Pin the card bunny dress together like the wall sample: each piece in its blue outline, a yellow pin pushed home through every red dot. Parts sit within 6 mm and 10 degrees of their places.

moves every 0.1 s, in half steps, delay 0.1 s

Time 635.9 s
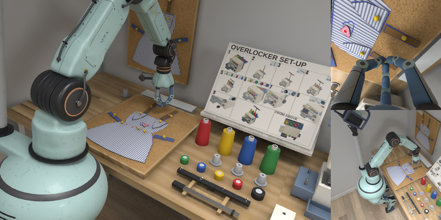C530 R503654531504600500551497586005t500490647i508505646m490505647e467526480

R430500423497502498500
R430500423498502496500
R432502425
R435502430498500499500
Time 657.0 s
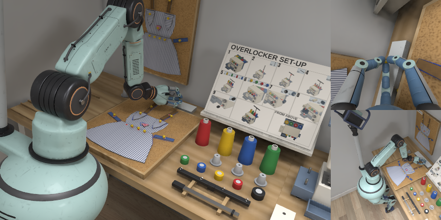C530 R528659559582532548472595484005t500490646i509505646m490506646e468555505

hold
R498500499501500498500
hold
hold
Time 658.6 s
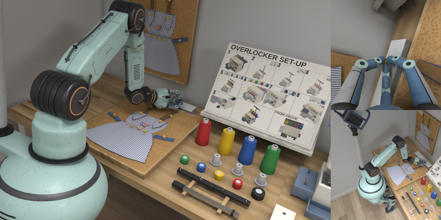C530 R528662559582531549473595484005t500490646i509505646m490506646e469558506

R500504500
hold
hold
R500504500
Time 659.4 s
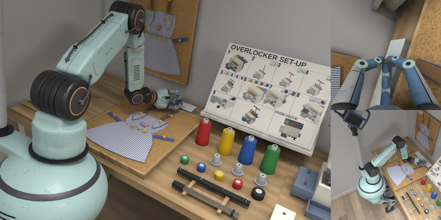C530 R528662559582531549473595484005t500489646i509505646m490505646e469559507

hold
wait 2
R500498500
hold
R497498500
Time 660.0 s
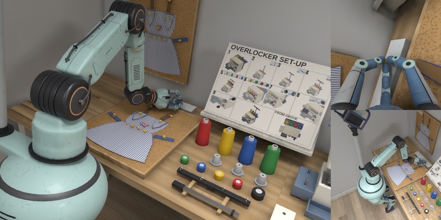C530 R528662559582531549473595484005t500490646i509505646m490505646e469559507

R496498502
hold
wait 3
R500502500
R500504500
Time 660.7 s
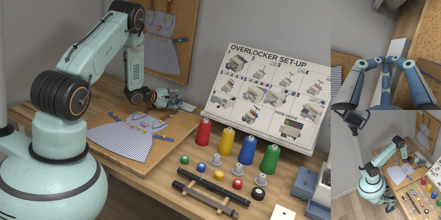C530 R527662559582531549473595484005t500490646i509505646m490505646e468559507

hold
R500502500
R500504500
hold
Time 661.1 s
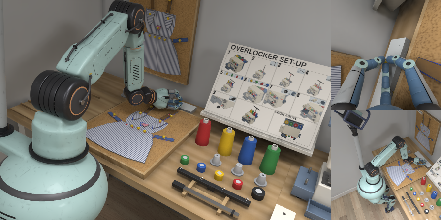C530 R527662559582531549473595484005t500490646i509505646m490505646e468559507

R500500500
hold
hold
hold
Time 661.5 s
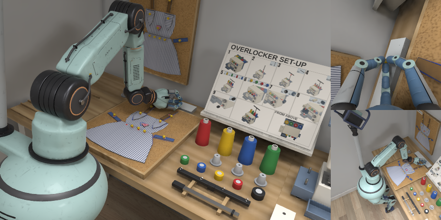C530 R527662559582531549473595484005t500489646i509505646m490505646e468559507

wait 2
R500498500
hold
R503498500498500503500
R503498500496500505500
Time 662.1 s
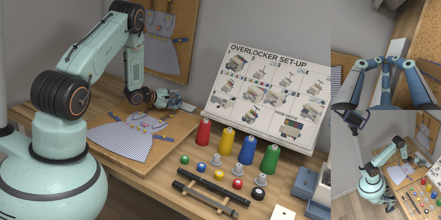C530 R527662559581532549473595484005t500490646i509505646m490505646e468558506

R503498500496500505500
hold
hold
Ri491495494m508495495
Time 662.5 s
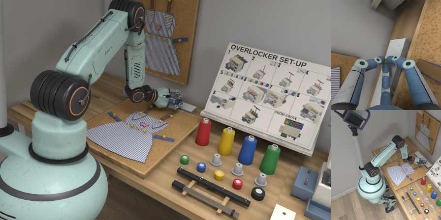C530 R528662559581535548470594482005t500490646i509505646m490505646e469557506

hold
hold
hold
hold
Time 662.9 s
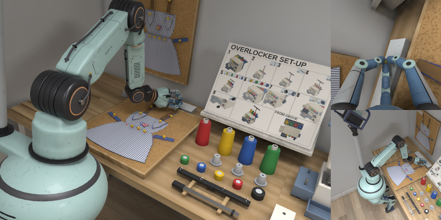C530 R528662559581535548470594482005t500490646i509505646m490505646e469557506

R500502500
hold
R500502500
hold
R500502500
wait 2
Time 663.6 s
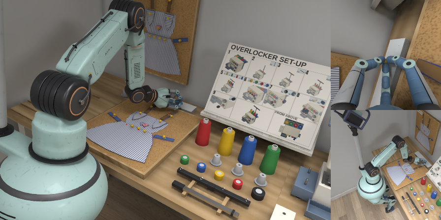C530 R528662559581535548470594482005t500489646i509505646m490505646e469557506

hold
R499498502
R502498501
R503498500
R500498497
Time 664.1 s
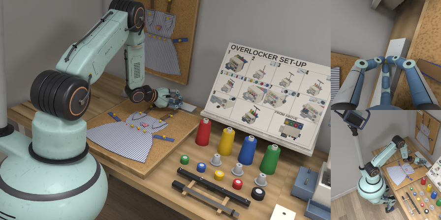C530 R528662559581535548470594482005t500490646i509505646m490505646e469557506

R498496496
R498498499
hold
R500502500
R500502500
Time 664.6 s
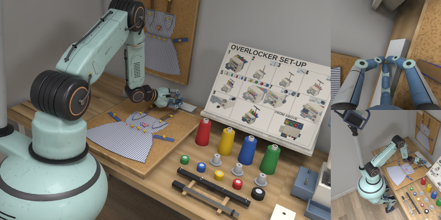C530 R527662559581535548470594482005t500490646i509505646m490505646e469556505

R500502500
R500502500
R500502500
R500502500
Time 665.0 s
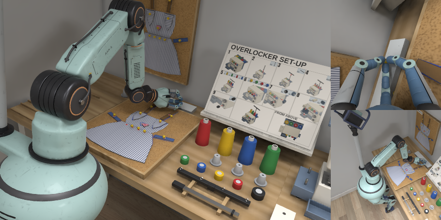C530 R527662559581535548470594482005t500490646i509505646m490505646e469557506

R500502500
R500502500
hold
R500502500
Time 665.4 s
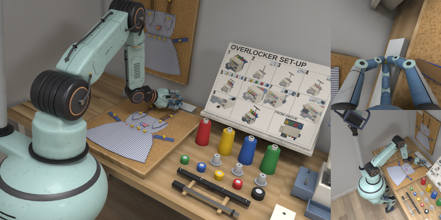C530 R527663559581535548470594482005t500489646i509505646m490505646e469557506

hold
R500504500
hold
Ri491496496
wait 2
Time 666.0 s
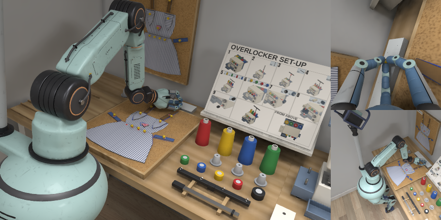C530 R527663559581535548470594482005t500490646i509505646m490505646e469558506

R500500500
R500502500
hold
R500502500
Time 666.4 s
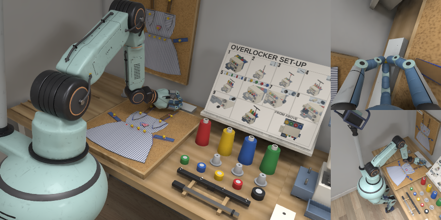C530 R527664559581535548470594482005t500490646i509505646m490505646e469558506

R500504500
hold
R500504500
hold
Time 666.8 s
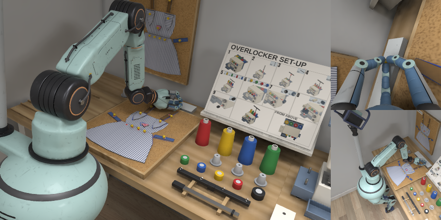C530 R527664559581535548470594482005t500489646i509504646m490505646e469558506

R500502500497500500500
R500502500494500501500
R500502500493500502500
R500500500495500504500
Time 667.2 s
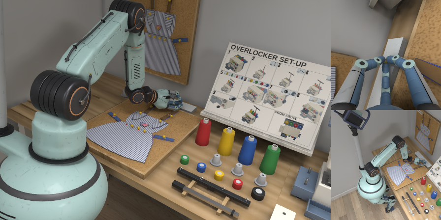C530 R527664559580537547470593479005t500489646i509505646m490505646e469557506

hold
R500502500498500499500
hold
R500502500
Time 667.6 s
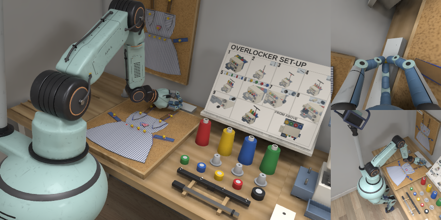C530 R527664559580538546469592476005t500490646i509505646m490505646e469557506

R500504500
hold
R500504500499500502500
hold
R500502500499500502500
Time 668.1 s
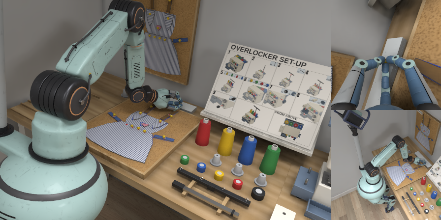C530 R527665559580539546469592476005t500489646i509504646m490504646e469557506

R500502500498500503500i491496495m509497496
hold
hold
hold
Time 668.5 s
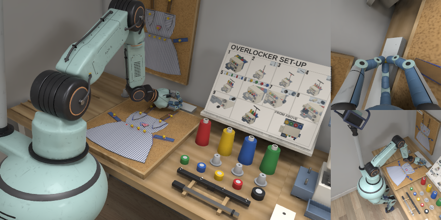C530 R527665559579541545467591475005t500489646i509505646m490504646e469556505

R500500500498500499500
R500502500
R500500500500500500500
hold
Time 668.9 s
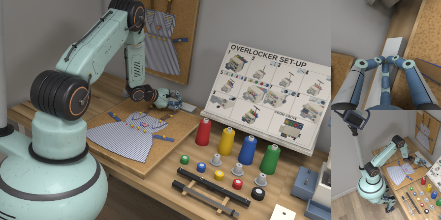C530 R527664559579541545468591475005t500489646i509505646m490505646e468556505

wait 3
Rt499506497i492496495m508498496
R500498500t500503499i497498498m503499499
Rt500499500i501500500m499500500
R498498499t500497500i502501500m497501500
R494492495t500495500i504502500m496502500
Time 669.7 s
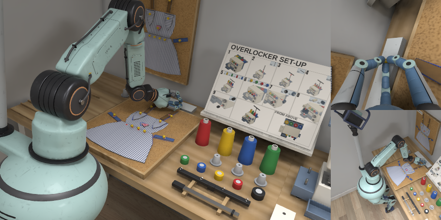C530 R527664559579541545468591475008t500488647i510506647m489505647e468556505

R486484492t500493500i507504500m494504500
R482468491m496503500
R480454490502500501500t500499500i502501500m499501500
R485448491505504506500t500501500m501500500
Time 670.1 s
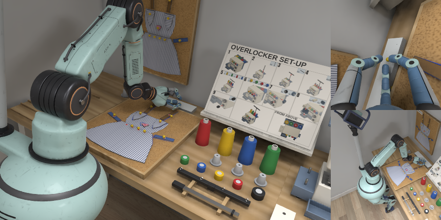C530 R524659557579541545468591475020t500482647i516509647m484508646e466549503

R490450493509508515500
R496468499514512521500
R500490500517514523500
R503502502518516526500
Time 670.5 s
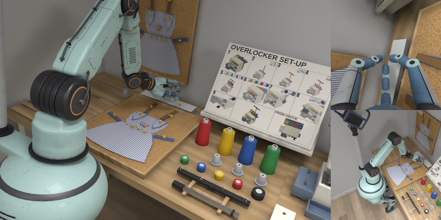C530 R522651556577546544455588485018t500483646i515508646m485508646e464541497

R503504502518516526500
R505502504518518526500
R506500502518518526500
R504502501518518526500
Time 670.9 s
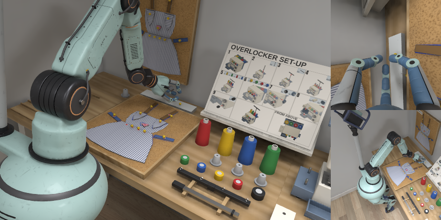C530 R523651557572555541438578504018t500483646i515508646m485508646e464538495

R503502502516520525500
R503500502515522527500
R503502502515522527500
R503502502516522525500
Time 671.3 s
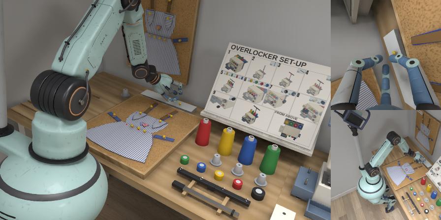C530 R523652557567565538426563523018t500483646i515508646m485508646e465536493

R503502502514522524500
R504502501512522524500
R506502502512522524500
R504502501513524523500
